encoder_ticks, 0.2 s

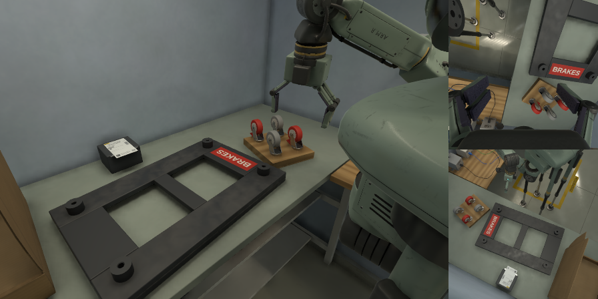R joints 68 121 -38 114 -43 115 124, 490 19 276, 10 -6 -99, 80 60 5, 117. Torso joints 572. Base. Camera 19 380 511, 82 -29 -50, -34 -94 -1
2820,3420,1612,3348,1559,3361,3459,117,572,0,0,2048

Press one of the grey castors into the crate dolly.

2810,3399,1602,3352,1527,3364,3283,79,572,0,0,2048
